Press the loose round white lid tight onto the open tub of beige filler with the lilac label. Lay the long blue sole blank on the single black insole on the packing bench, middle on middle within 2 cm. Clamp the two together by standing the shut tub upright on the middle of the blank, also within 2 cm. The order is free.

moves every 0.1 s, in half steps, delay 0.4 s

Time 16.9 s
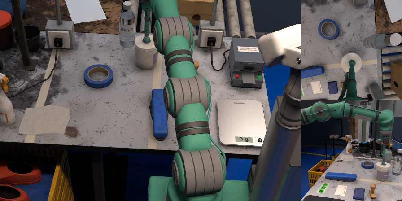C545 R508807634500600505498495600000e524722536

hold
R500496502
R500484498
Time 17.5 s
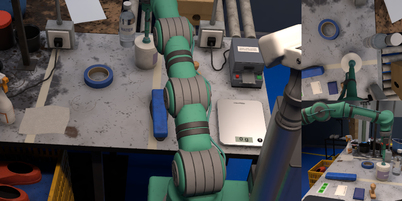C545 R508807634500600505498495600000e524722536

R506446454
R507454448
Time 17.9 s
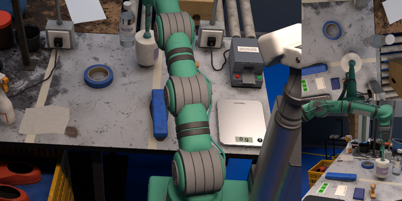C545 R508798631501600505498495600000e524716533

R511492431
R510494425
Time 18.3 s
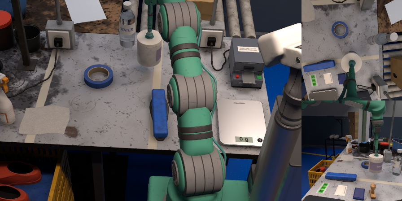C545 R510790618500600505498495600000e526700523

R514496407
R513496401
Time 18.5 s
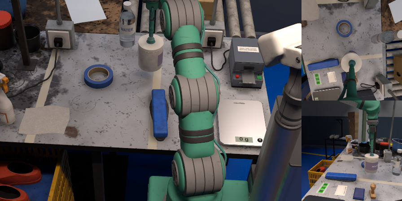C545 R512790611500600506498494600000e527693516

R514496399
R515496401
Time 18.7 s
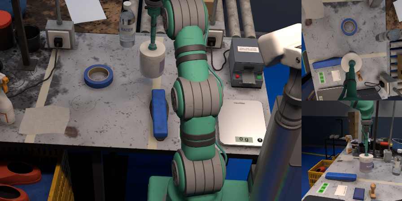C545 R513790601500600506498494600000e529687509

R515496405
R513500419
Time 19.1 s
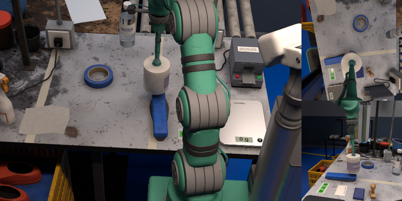C545 R517790579500600506498494600000e532676491

R501514480
R499510494
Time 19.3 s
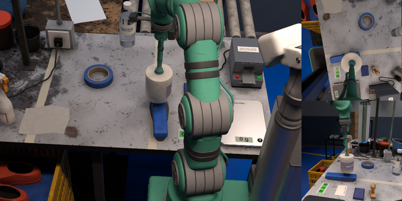C545 R519790569500600506498494600000e534672482

hold
hold
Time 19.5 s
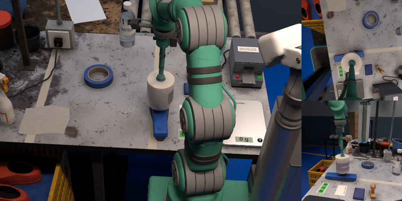C545 R520791563500600505498495600000e535670476

hold
R500506500
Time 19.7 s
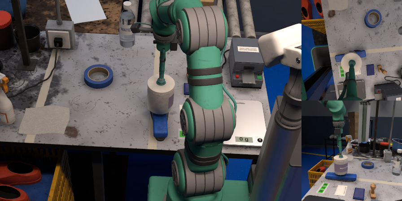C545 R520793561501600505498495600000e535670475

R500514500
R500514500
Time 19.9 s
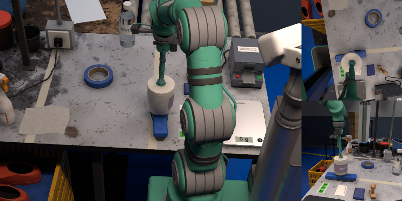C545 R520794561501600505498495600000e535670475

R500510500
hold
hold
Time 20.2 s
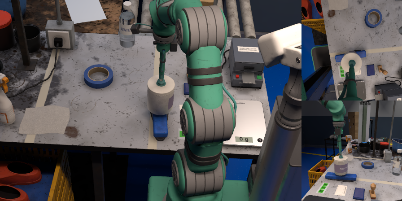C545 R520794561501600505498495600000e535671476

R500496502502500502500
hold
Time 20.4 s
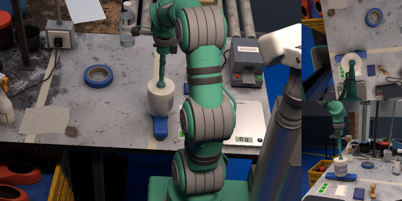C545 R520796561501600505498495600000e535671476

R500496500500500500500
hold
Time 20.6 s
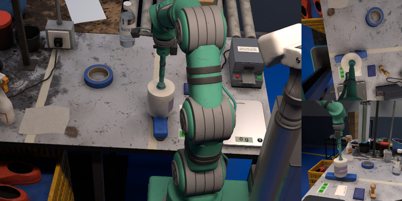C545 R520797561501600505498495600000e534671477

hold
R498500502
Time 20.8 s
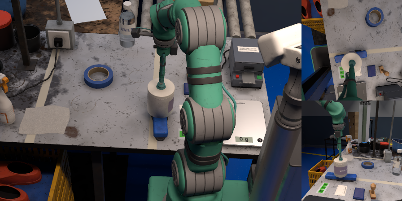C545 R520797561500600505498495600000e535671476

R498504502500500500530
hold
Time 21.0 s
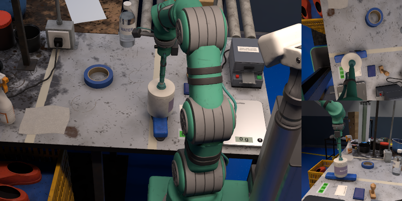C545 R520797561500600505498495600000e535671476

R500496500
R500492498
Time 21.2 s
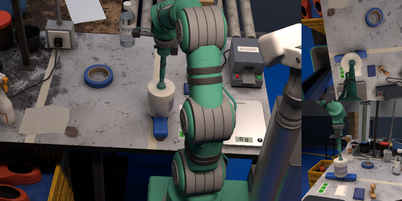C545 R520797561500600505498495600000e535671476

R500486498
R498478498
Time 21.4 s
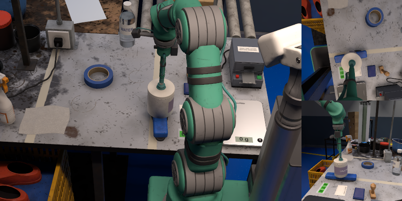C545 R520798561500600505498495600000e535671477

R498472498
R501458496
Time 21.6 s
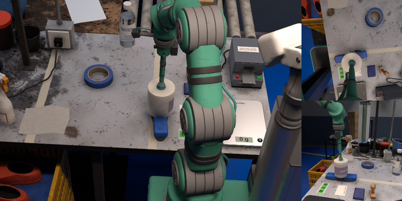C545 R520797561500600505498495600040e535671477

R501442492
R503430480
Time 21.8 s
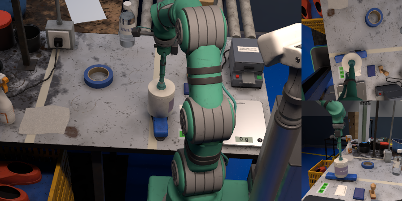C545 R520796561500600505498495600040e535671476

R505426466
R505432460
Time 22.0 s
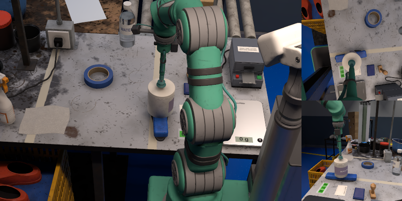C545 R520793561500600505498495600040e535670474

R506446458
R505464464
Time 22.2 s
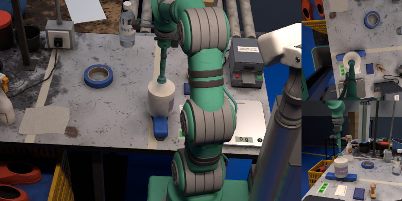C545 R520787561500600505498495600040e536669471

R503474474
R502488486
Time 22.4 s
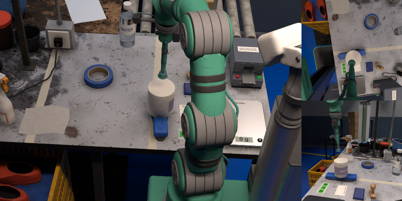C545 R521779557500600506498494600040e537667465

hold
hold
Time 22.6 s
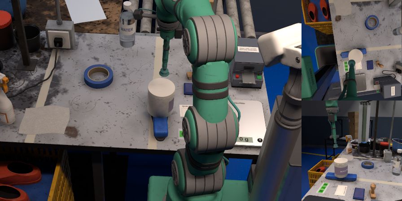C545 R522773552500600506498494600040e538665459

R500498500
hold
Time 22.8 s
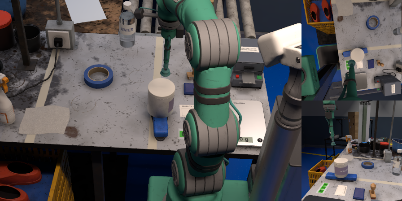C545 R522770549500600506498494600040e539665455

hold
hold
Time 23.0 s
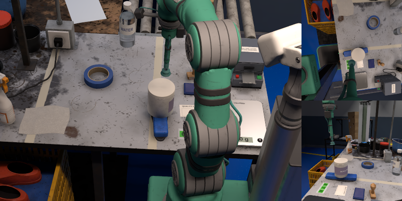C545 R522770549500600505498495600040e539664455

hold
hold
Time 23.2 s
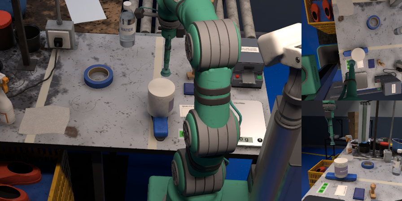C545 R522770549500600505498495600040e539664455

hold
hold
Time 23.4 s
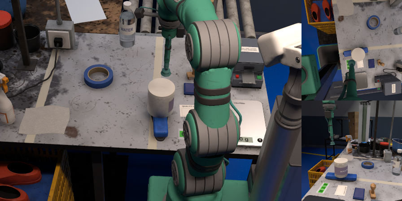C545 R522770549500600505498495600040e539664455

hold
hold
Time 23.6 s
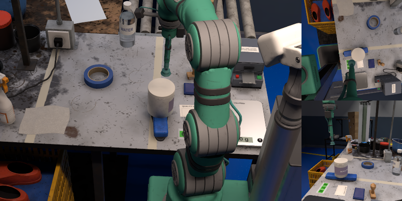C545 R522770549500600505498495600040e539664455

hold
hold
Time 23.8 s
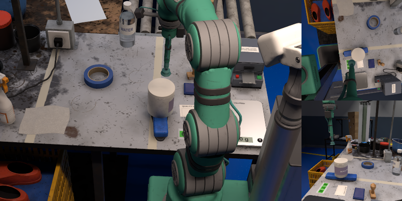C545 R522770549500600505498495600040e539664455

done
